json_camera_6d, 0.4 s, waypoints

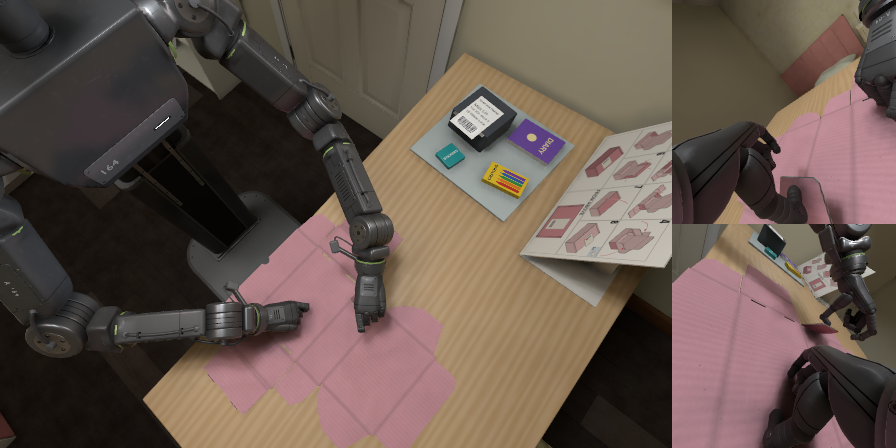R -111 216 881, 9 35 93, 97 -23 0, 28, tips 13 12 90, 13 68 91, 5 37 62, -8 34 55, -18 33 50. L 59 203 810, 5 67 74, 9 -74 66, 30, tips 15 -10 91, 13 -68 91, 5 -37 62, -8 -34 56, -18 -33 50. Base. Camera 1669, -8 -35 -93
{"right": {"position": [-0.111, 0.216, 0.881], "rotation": [-0.214, -0.908, 0.360, 0.973, -0.230, -0.002], "gripper": 0.028, "thumb": [0.013, 0.012, 0.090], "index": [0.013, 0.068, 0.091], "middle": [0.005, 0.037, 0.062], "ring": [-0.008, 0.034, 0.055], "little": [-0.018, 0.033, 0.050]}, "left": {"position": [0.059, 0.203, 0.810], "rotation": [-0.995, -0.033, 0.093, 0.087, -0.744, 0.662], "gripper": 0.030, "thumb": [0.015, -0.010, 0.091], "index": [0.013, -0.068, 0.091], "middle": [0.005, -0.037, 0.062], "ring": [-0.008, -0.034, 0.056], "little": [-0.018, -0.033, 0.050]}, "base": [0.000, 0.000, 0.000]}

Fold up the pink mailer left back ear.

{"right": {"position": [-0.110, 0.218, 0.891], "rotation": [-0.212, -0.910, 0.356, 0.974, -0.227, 0.001], "gripper": 0.030, "thumb": [0.016, 0.011, 0.090], "index": [0.012, 0.071, 0.094], "middle": [0.005, 0.037, 0.062], "ring": [-0.008, 0.034, 0.055], "little": [-0.018, 0.033, 0.050]}, "left": {"position": [0.052, 0.231, 0.840], "rotation": [-0.993, 0.108, 0.045, -0.055, -0.772, 0.633], "gripper": 0.030, "thumb": [0.013, -0.009, 0.091], "index": [0.013, -0.068, 0.091], "middle": [0.005, -0.037, 0.062], "ring": [-0.009, -0.034, 0.056], "little": [-0.018, -0.033, 0.050]}, "base": [0.000, 0.000, 0.000]}
